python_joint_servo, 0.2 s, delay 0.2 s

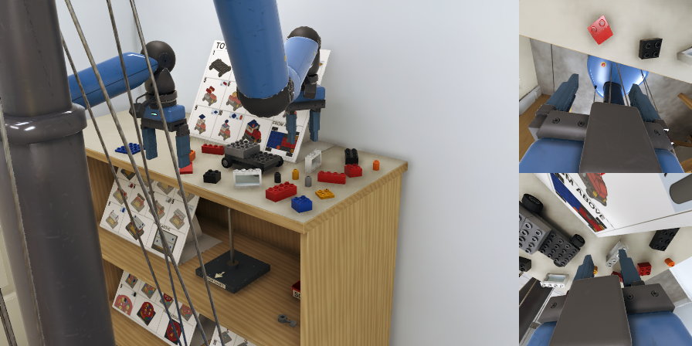R joints -24 23 80 0 -104 -33, 530 -9 78, 0 1 -100, 85 -53 -1, 47. L joints -15 -28 133 0 -105 20, 254 169 66, 0 0 -100, 9 -100 0, 94. Torso joints 716. Base. Camera -445 -737 458, 69 62 -36, 66 -75 -3
right.servo_j([-0.427, 0.410, 1.402, 0.007, -1.811, -0.578])
right.gripper.move(0.047)
left.servo_j([-0.259, -0.487, 2.322, 0.001, -1.835, 0.348])
left.gripper.move(0.094)
torso.move(0.716)
base.move(0.000, 0.000, 0.000)

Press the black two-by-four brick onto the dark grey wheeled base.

right.servo_j([-0.267, 0.610, 1.020, 0.001, -1.626, -0.384])
